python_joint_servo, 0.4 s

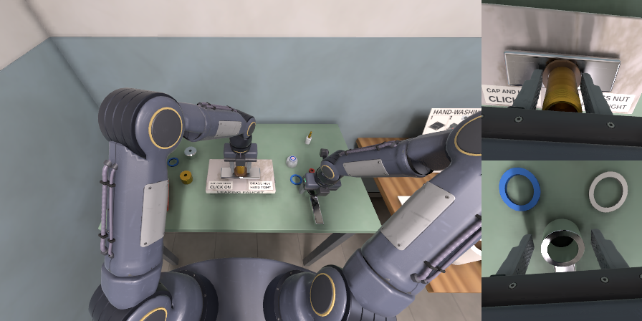R joints 16 28 6 120 -52 26 34, 420 -274 26, 18 0 -98, -2 -100 0, 72. L joints -34 49 -10 87 -12 54 34, 482 -1 84, 0 0 -100, -1 -100 0, 48. Torso joints 506. Base. Head 0 52. Camera 49 -2 693, 61 0 -79, 0 -100 0
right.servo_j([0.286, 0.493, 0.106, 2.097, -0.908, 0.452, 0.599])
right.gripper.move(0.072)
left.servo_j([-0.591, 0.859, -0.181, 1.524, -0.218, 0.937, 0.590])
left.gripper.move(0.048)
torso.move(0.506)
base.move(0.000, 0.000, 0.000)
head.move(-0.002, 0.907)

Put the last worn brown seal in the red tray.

right.servo_j([0.308, 0.403, 0.204, 2.054, -0.755, 0.605, 0.475])
left.servo_j([-0.612, 0.801, -0.177, 1.493, -0.213, 1.029, 0.588])
left.gripper.move(0.038)
head.move(-0.003, 0.906)
